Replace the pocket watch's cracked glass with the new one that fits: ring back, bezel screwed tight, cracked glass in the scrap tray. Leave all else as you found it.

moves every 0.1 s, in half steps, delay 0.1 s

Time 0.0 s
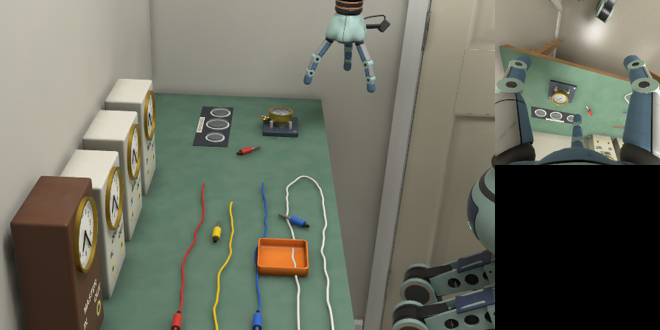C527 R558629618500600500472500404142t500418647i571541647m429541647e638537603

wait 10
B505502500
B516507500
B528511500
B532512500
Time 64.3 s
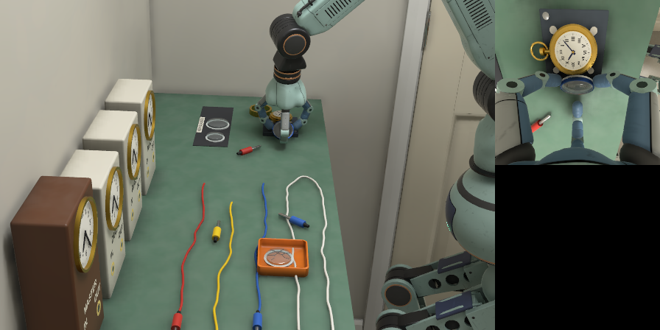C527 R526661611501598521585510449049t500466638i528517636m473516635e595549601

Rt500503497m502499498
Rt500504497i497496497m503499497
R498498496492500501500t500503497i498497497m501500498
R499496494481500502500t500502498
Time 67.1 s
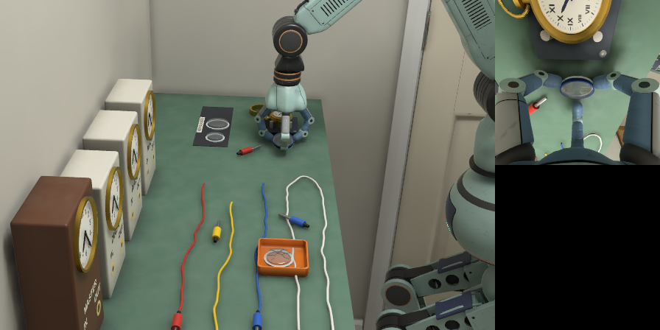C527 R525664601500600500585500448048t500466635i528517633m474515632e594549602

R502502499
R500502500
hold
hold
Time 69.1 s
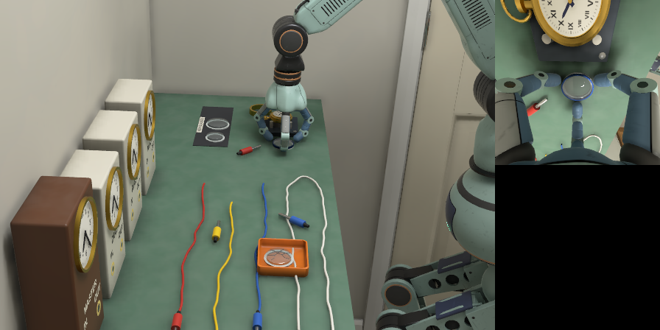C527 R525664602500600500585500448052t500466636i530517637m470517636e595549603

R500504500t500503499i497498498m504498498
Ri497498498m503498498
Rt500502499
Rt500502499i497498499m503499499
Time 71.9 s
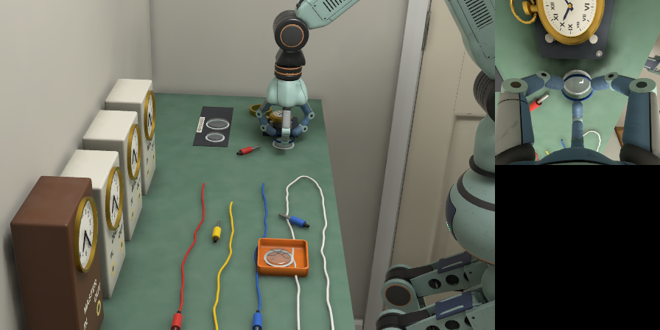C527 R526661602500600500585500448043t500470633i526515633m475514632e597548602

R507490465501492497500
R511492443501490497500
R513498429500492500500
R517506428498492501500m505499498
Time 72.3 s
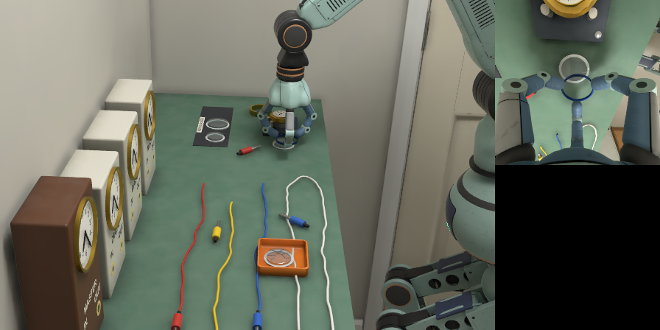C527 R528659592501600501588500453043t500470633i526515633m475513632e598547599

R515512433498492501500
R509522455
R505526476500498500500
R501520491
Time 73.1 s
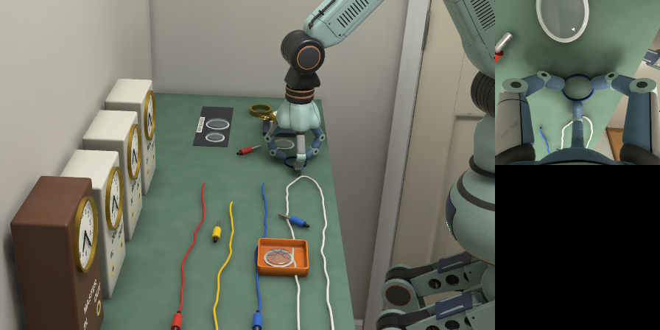C527 R531665580500600500590500457043t500470632i526515633m475515632e596548596

R500498500t500501500i499499500m501499500
Rt500499500i501501500m499501500
Rt500497501i503502502m497502501
R500498500t500496501i504502503m496502502
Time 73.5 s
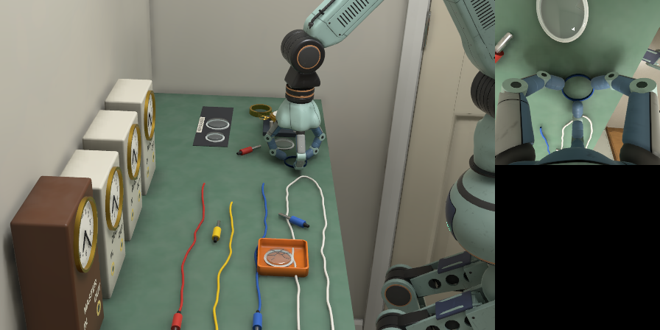C527 R531664580500600500590500457044t500470633i527516633m475515632e597548596

R500496500i503501502
R500490500
R499482503
R496478515500504500500t500500501
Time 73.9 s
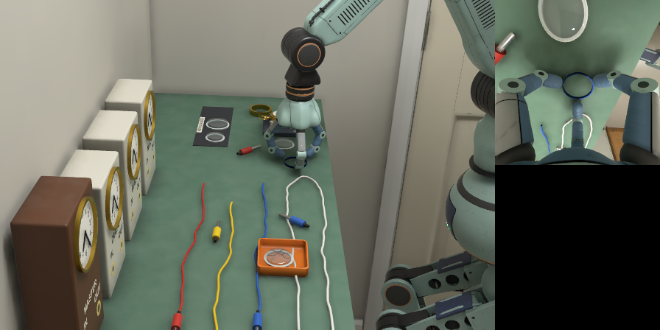C527 R531662580500600500590500457051t500467633i530517635m472516634e598547596

R492478532500508500500
R489486555500508500500
R487494571499508498500t500499501
R485500572500508500500
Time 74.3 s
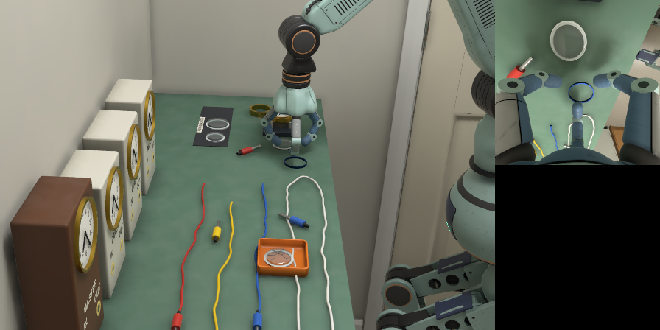C527 R528659591500600500587499451051t500467635i530517635m472516634e599547599

R485504563500508500500
R490508543502506499500
R494510527
R498506512
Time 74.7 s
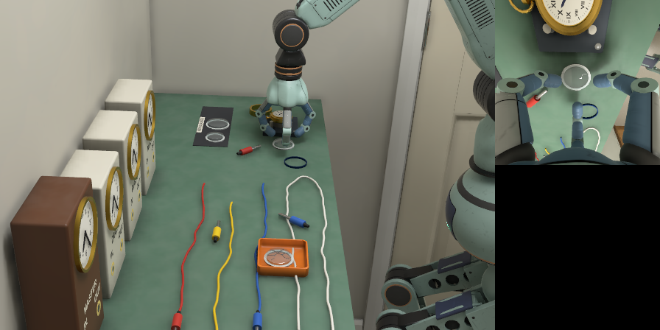C527 R526660601501600500585499448051t500466635i530517635m472516634e596548602

R500502504
hold
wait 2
R500504500
R501508502
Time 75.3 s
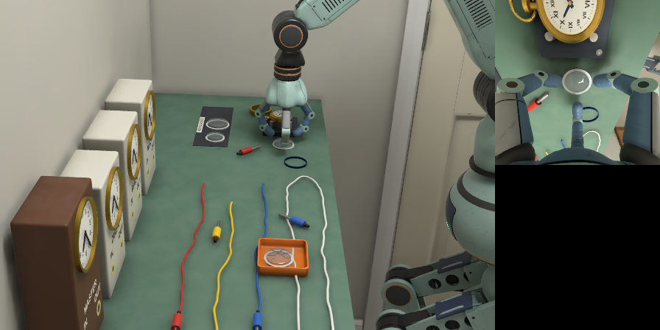C527 R526661601501600500585500448051t500466635i530517635m472516634e596548602

R500510504
R501510502
R500510500
R500512500
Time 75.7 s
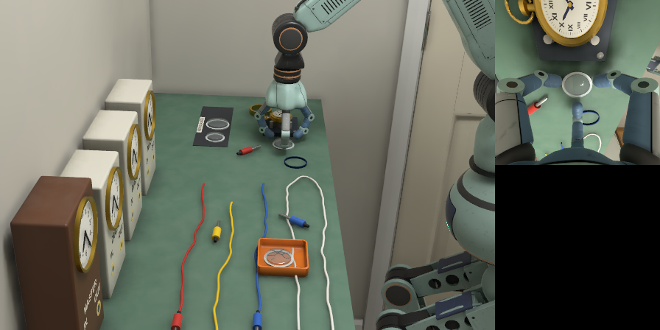C527 R526663602501600500585500448051t500466635i530517635m472516634e595549602

R500512500
R500512500
R500510500
R500500500
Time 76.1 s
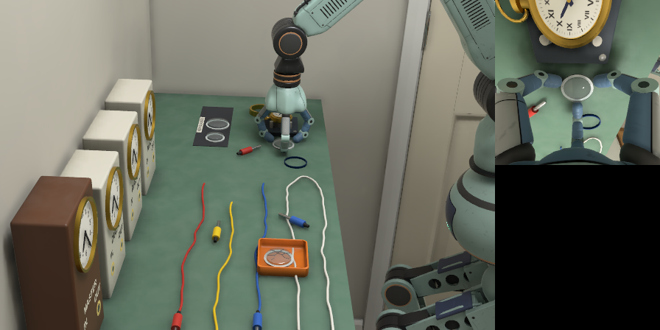C527 R525665602500600501585500448051t500466635i530517635m472516634e594550602

Rm499501500
R500500500m499501501
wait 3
R500502500t500506498i495498498m504497498
R500506500
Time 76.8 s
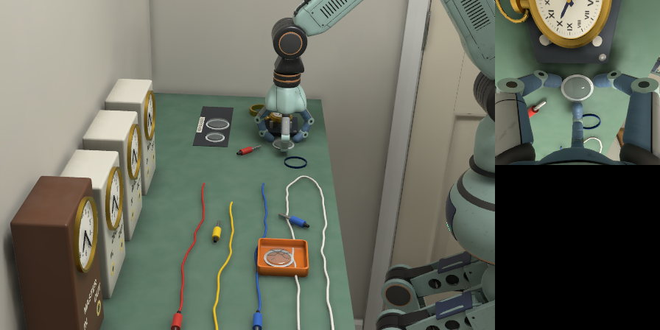C527 R525665602500600500585500448052t500466635i530517635m471517635e594549602

Ri496498498
Rt500501499i497498499m503498499
Rt500497501i498498499m502499499
Rt500499500i495497497m505497497
Rt500501500i495497497
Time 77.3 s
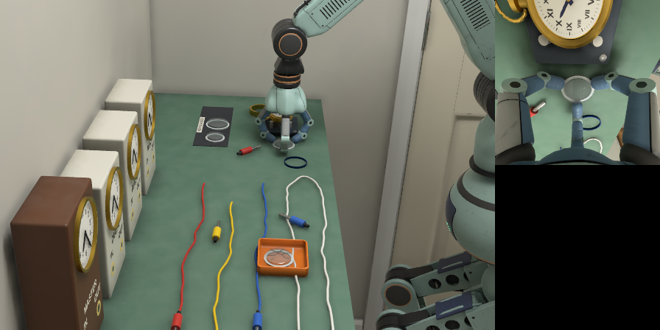C527 R526665602501600500585500448043t500469633i526514633m474514632e594550602

R500500500t500502499i495497498m505498498
R500494500
R500488500
R500474500496506502500t500503499m504498499
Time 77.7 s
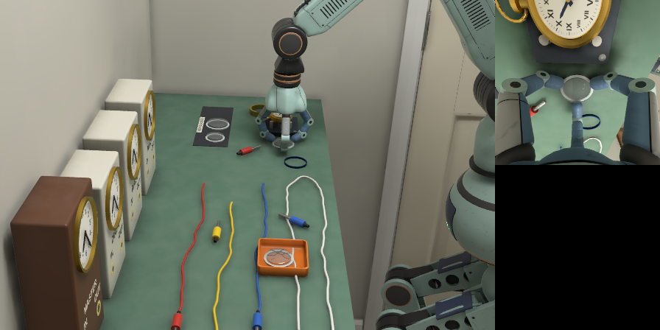C527 R526664602501600500585500448043t500469633i525514633m475514632e595549602

R501458502494514502500
R501438513494518502500
R499426529494516501500
R501442558494516501500
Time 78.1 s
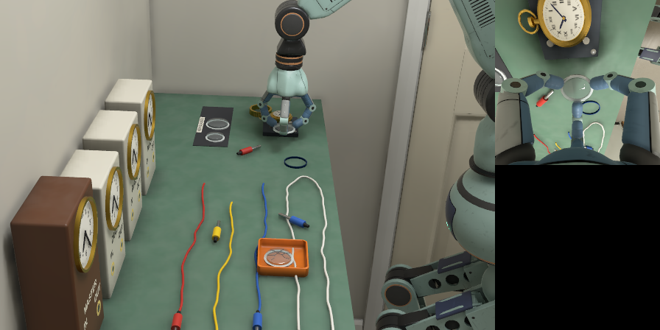C527 R526651605499600496579499438043t500469633i525514633m475514633e601545604

R499472585496518500500
R499500590496516500500
R500520576496514500500m503497498
R500528546498510501500
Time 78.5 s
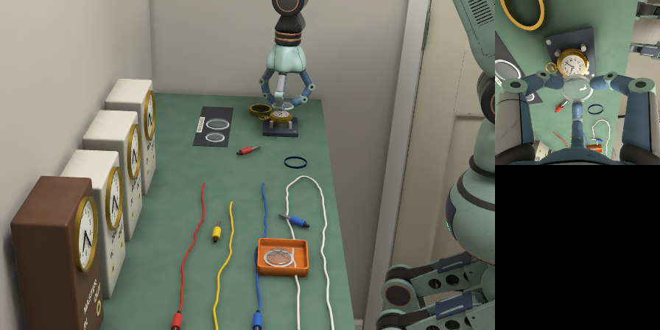C527 R525650622498600492571496429043t500469633i525514633m475514632e601546609

R500528522
R501518506
hold
hold
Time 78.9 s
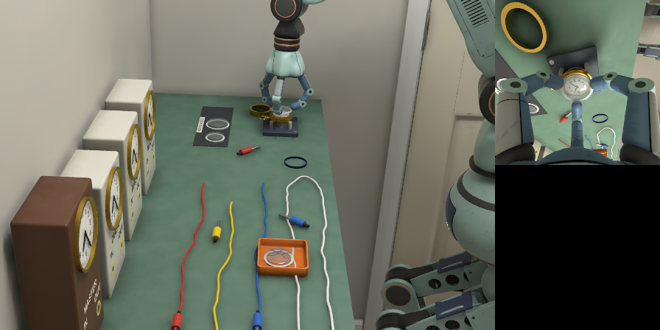C527 R525654625498600492569496428043t500469633i525514633m474513632e599548610

hold
R500502500
R499506498
R501510497
R500508500t500503498i497497499m503497499
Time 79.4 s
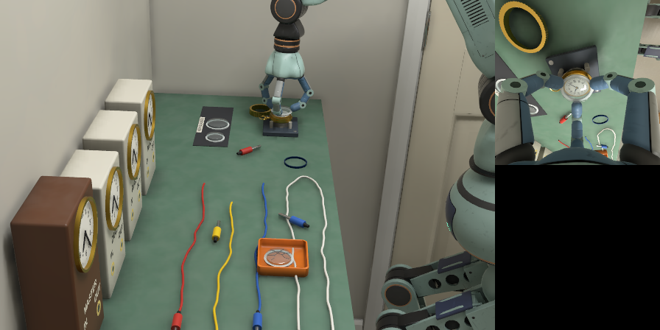C527 R525655625498600492569496428043t500469633i525514633m474513632e599548610

R500504500
R499502498
R498500496
R498500496
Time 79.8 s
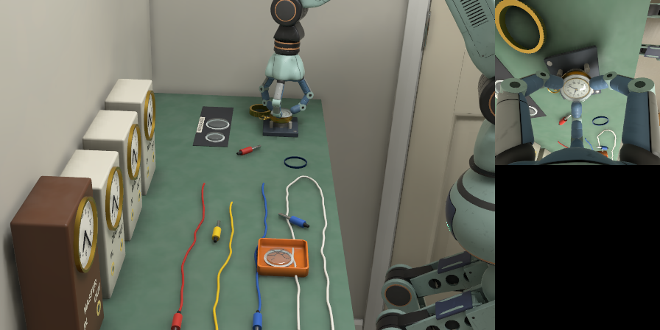C527 R525655625498600492569496428043t500469633i525513633m474513633e598548610

R498500496
R498502496506500498500
R498502496509500496500
R499504498510500498500
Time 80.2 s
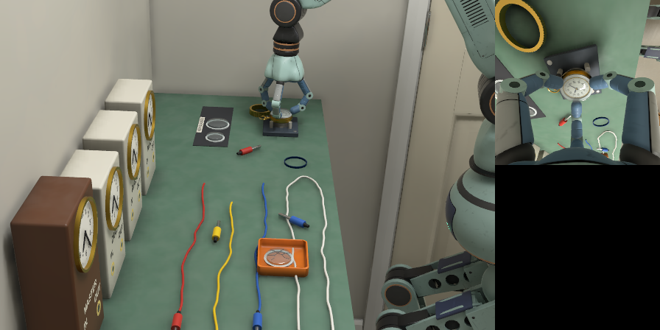C527 R525656624499600496569498428043t500468633i526513633m475512633e598548610

R500504500508500499500
hold
R500502500502500499500
hold
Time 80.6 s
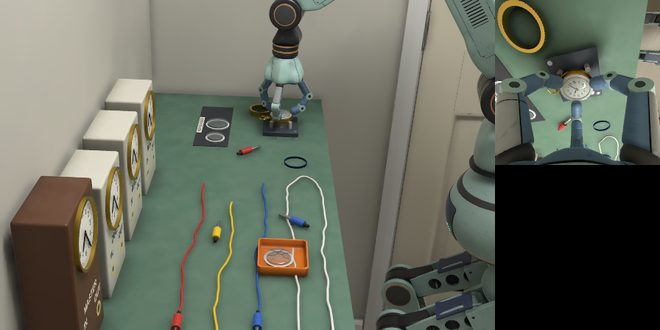C527 R525656624500600500569500428043t500468633i525513633m475512633e597548609

hold
R500500500t500503499i498498499m502499499
Rt500501500i499499500m501500500
R500498500t500499502i501501500m499501500
Rt500497503i503502500m497502500
R500498500
R500496500t500498502i504502502m496502502
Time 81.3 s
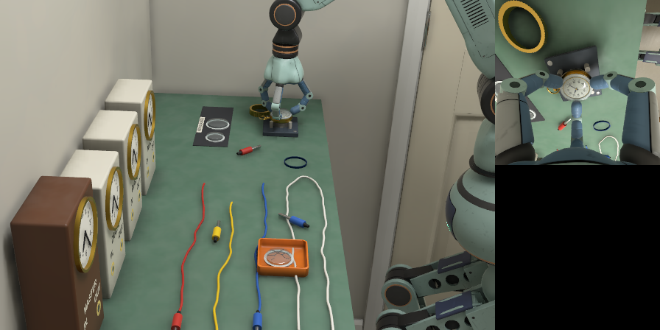C527 R525656624500600500569500428046t500467635i527514633m473514633e598548609

R500488500t500500499i502502502m497502502
R499480498500498500500m498502502
R502472488500494500500m500502501
R503470472500488500500
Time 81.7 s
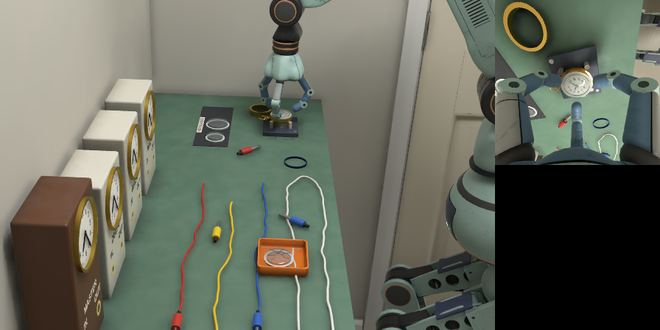C527 R525652624500600500570500429051t500466635i529516635m470516635e600547608

R506476447500484500500
R509486424499484498500
R510494411499484498500
R510498407500484500500
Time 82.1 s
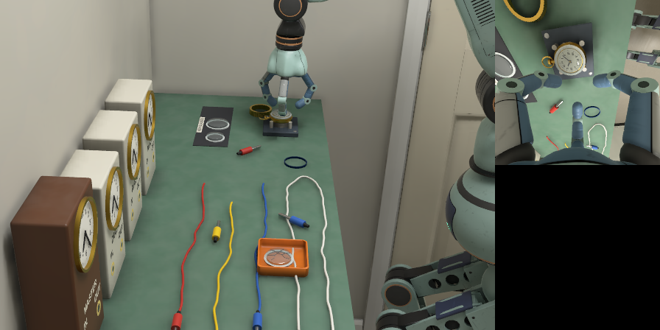C527 R527648611500600500578500437052t500466635i529516635m471517635e603544604

R511500404498486501500
R512502406498486501500
R509512409500484500500
R508526416499484498500
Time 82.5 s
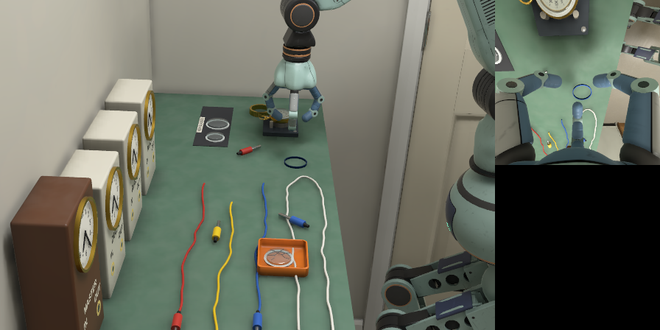C527 R530648590499600501585501447052t500466635i529516635m471517635e605544599

R506544443497486499500
R505556470498486501500
R502546490498490501500
R501530497
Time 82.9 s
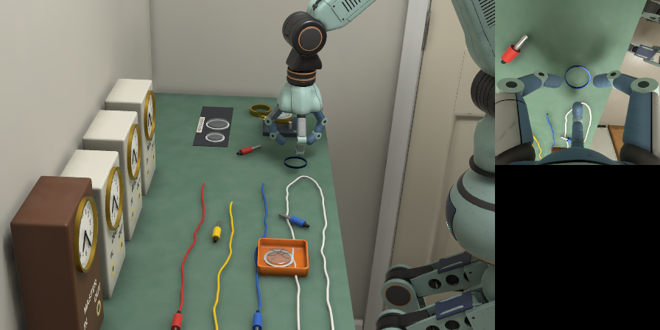C527 R531658579500600500590500456052t500466635i529516635m471517635e600546596

R498514501
R498506501
R500502500
hold
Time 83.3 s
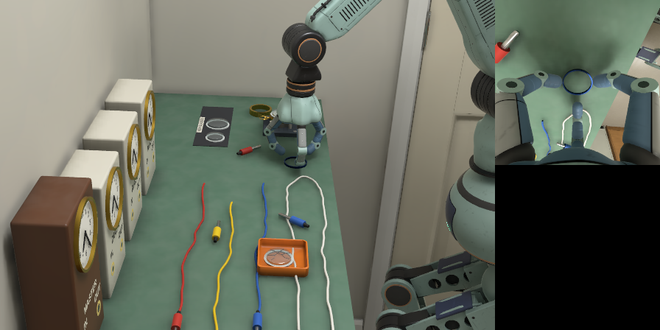C527 R531661579500600500590500457052t500466635i529516635m471517635e599547596

hold
hold
R501504502
R502510504
R502512504
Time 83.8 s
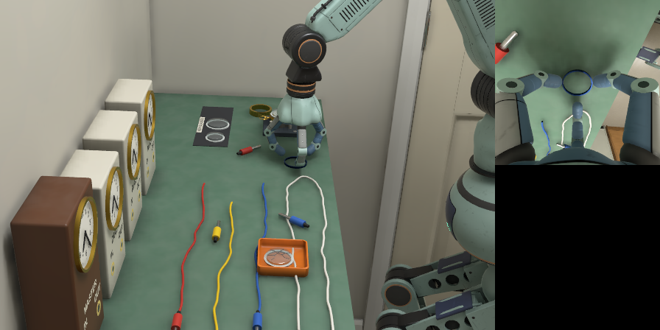C527 R531662580500600500590500457052t500466635i529516635m471517635e598547596

R501512502
R500510500
R500510500
R500512500
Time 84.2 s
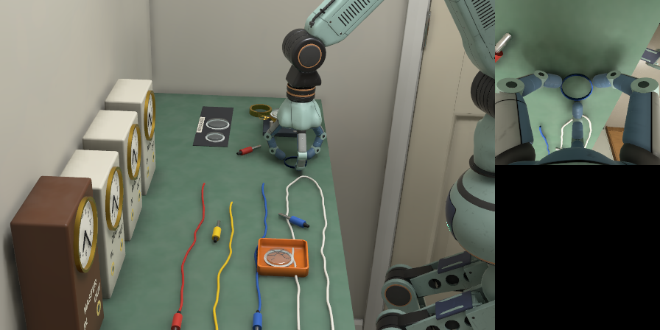C527 R531665580500600500590500457051t500466635i529516635m471517635e597548596

R500510500
R500500500
Ri500501501
R500500500
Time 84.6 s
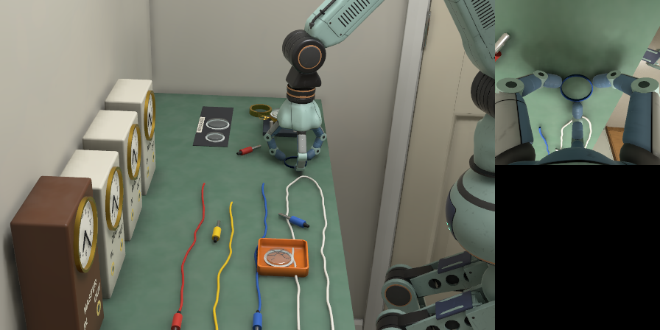C527 R531665580500600500590500457052t500466635i529517635m471517635e597548596

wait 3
R500502500t500505498i496498498m504498498
R500506500
Ri496498498m504498498
Rt500501500i497498499m503498499
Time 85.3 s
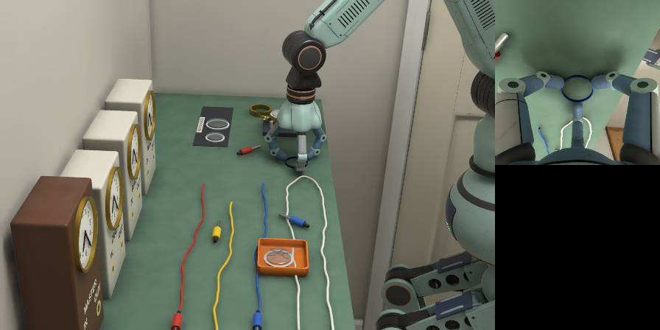C527 R531665580500600500590500457045t500470633i527515633m473516633e597548596

Rt500498501m501499500
Rt500501500i495497497m503498498
hold
Rt500503498i495497498m504497498
R500496500
R500488500500502500500m503498499
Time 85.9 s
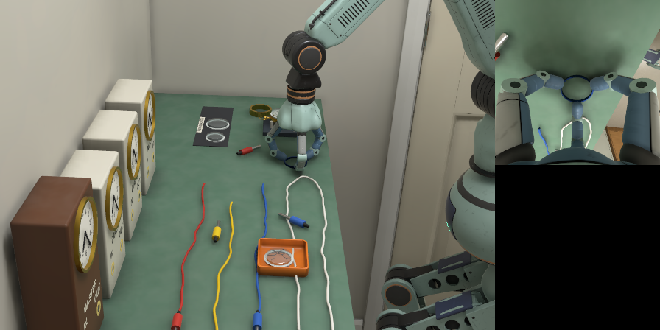C527 R531665580500600500590500457043t500470633i525514632m474514632e597548596

R500474500498508501500
R498458501498512501500
R498438510496514500500
R498428525496516500500
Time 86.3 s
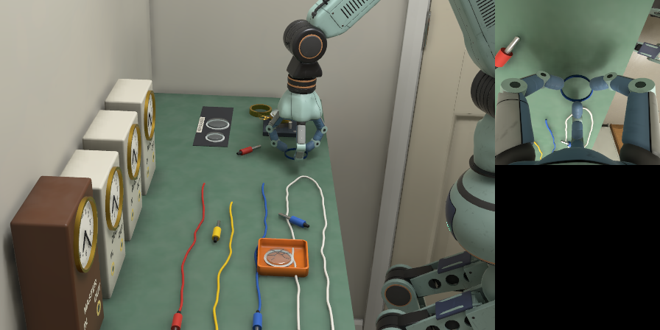C527 R531656580499600498586499450043t500470632i525514632m474514632e602545597

R496444556496516500500
R492466584496516500500
R488486599496516500500
R487498601496516500500
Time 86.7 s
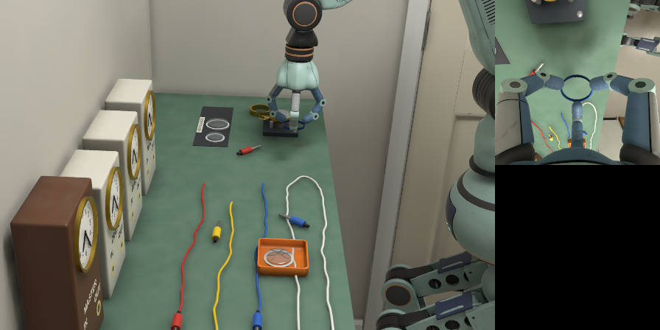C527 R529647597499600494580497439043t500470632i525514632m474514632e606543602

R487500603498516501500
R488502601498514501500
R491508591496514502500
R493514575498514501500
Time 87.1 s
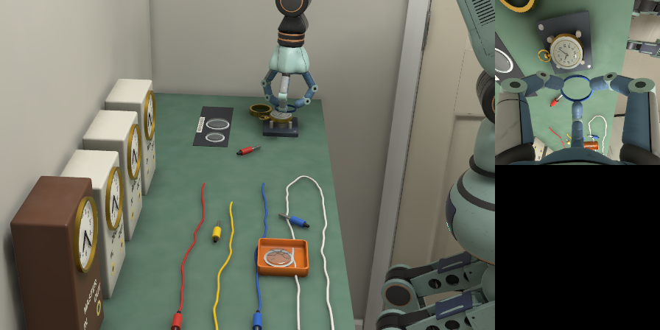C527 R526648618498600491572495431043t500470632i525514632m474514632e603545608

R495520550500510500500
R497524523
R499516507
Ri497497499m503497499
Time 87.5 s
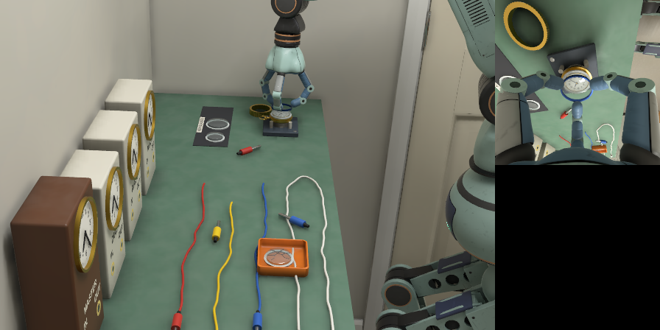C527 R525652625497600490569495428043t500470632i525514632m474514632e600547610

R500500500
hold
hold
R500504500
R501508502
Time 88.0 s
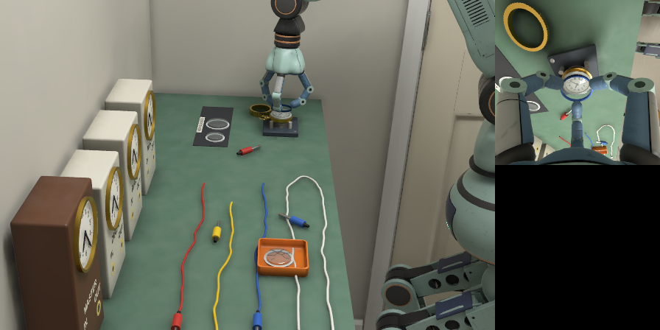C527 R525652625497600491569495428043t500469632i525513633m474514633e599547610

R501510502
R500508500
R499504498
R498502496
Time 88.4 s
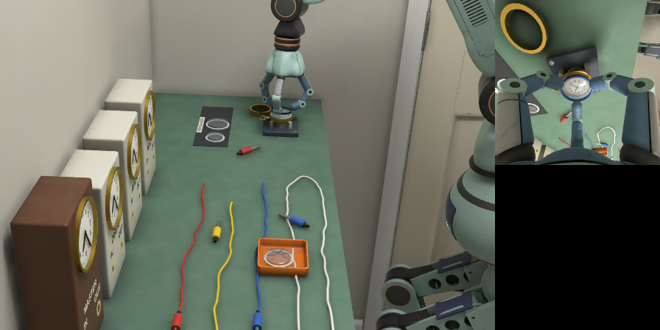C527 R525654626497600491569495428043t500469633i525513632m474514633e599548610

R498502496
hold
R501500497504500498500
R499502498507500497500
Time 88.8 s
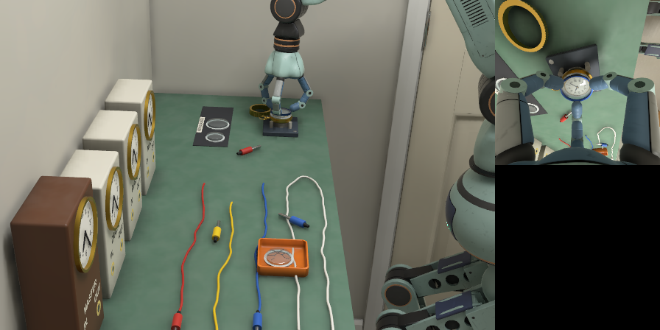C527 R525654625497600491569495428043t500469633i525513633m474514633e599548610

R499504498512500497500
R500504500514500496500
R500502500
R500502500504500498500
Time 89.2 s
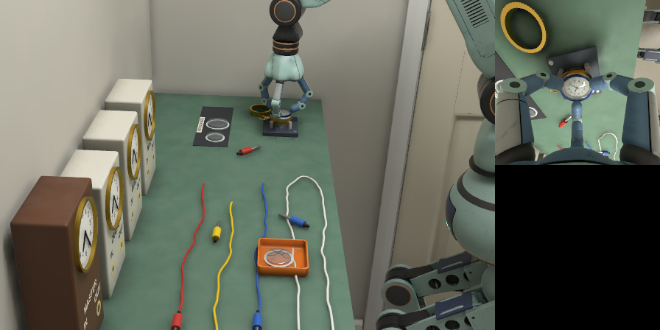C527 R525655625500600499569500428043t500469633i525513633m474514633e598548609

hold
R500500500t500504498i498498499
Rt500503498m503498498
Rt500501499i499499499m501499499
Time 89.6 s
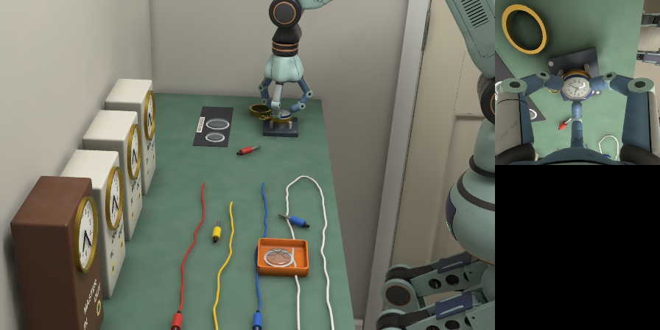C527 R525655625500600500569500428043t500469632i525513633m474514633e598548609

R500498500t500499501i501500500m499500500
Rt500497504i502501500m498501501
R500498500t500494507i504503502m496502504
R500498500t500494508i509506509m492505509
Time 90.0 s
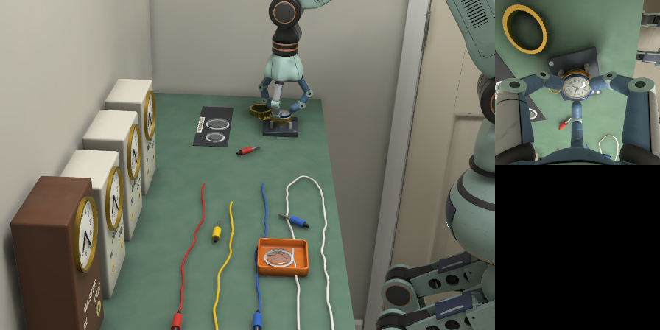C527 R525655625500600500569500428045t500467635i526514633m473514633e598548609

R500496500t500494506
R500488500t500495504m496504505
R500478500t500499501
R495472509500506500500
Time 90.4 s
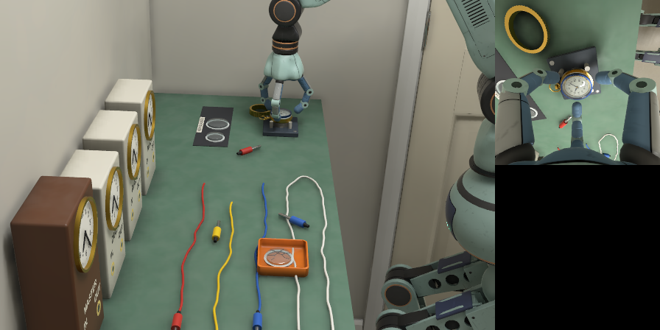C527 R525653625500600500569500428063t500460642i534519641m465519641e599547609

R490472522500514500500t500501499
R479478544500518500500t500501498
R469488565500520500500t500500499
R465502576500520500500t500499500
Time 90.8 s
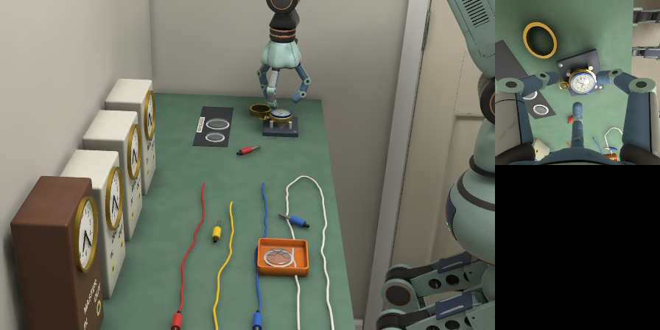C527 R522647632500600500561500421062t500462641i534519641m466520641e596549611

R464512578500520500500
R470528563500520500500
R479546544501518502500
R490544522501512502500
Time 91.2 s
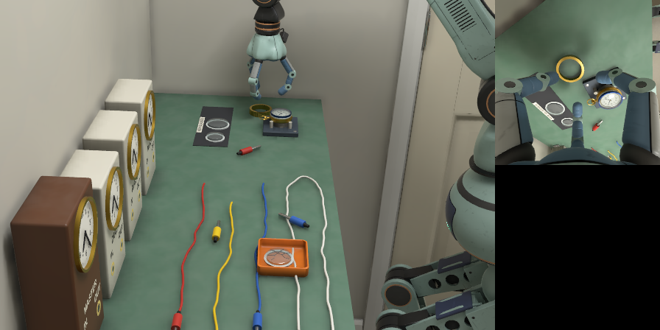C527 R514652647501600499548499412063t500461641i534519641m466520641e588557618

R496532506
R500518500
R500508500
hold
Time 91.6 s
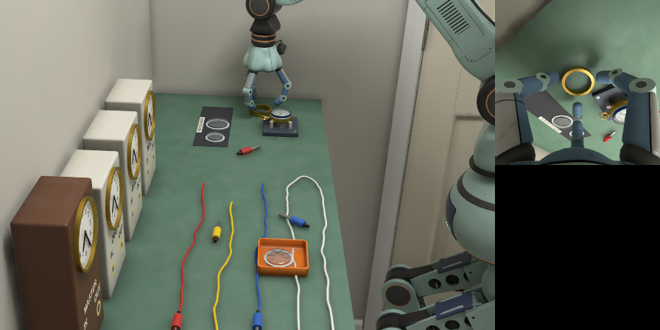C527 R513658649500600500545500411063t500461641i534519641m466520641e586559619

R500502500
hold
hold
R500506496
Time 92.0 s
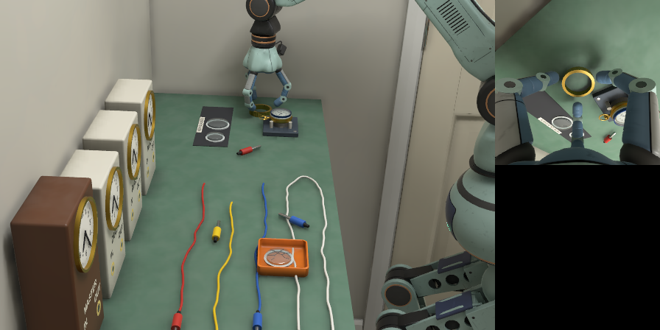C527 R513658649500600500545500411063t500461641i534519641m466520641e586559619

R499514494
R500518496
R500516500
R500512500
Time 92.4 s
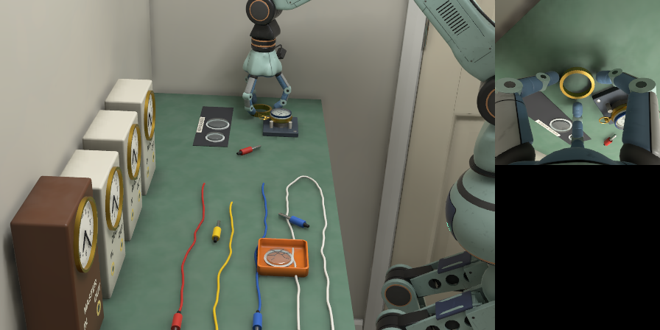C527 R513661648500600500545500411063t500461641i534519641m466520641e585559619

R500508500
R500504500
hold
hold
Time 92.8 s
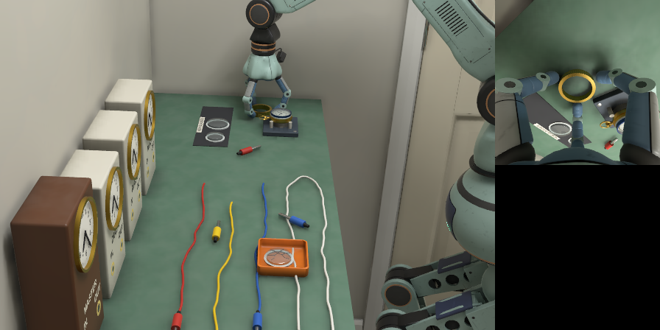C527 R513662648500600500545500411063t500461641i534519641m466520641e585560619

R500504500t500506496i490495491m509494491
R500508500t500511492i492496494m508495494
R500506500t500508497i497498500m503498500
Ri496498501m505498501
Rt500506500i490493499m510494499
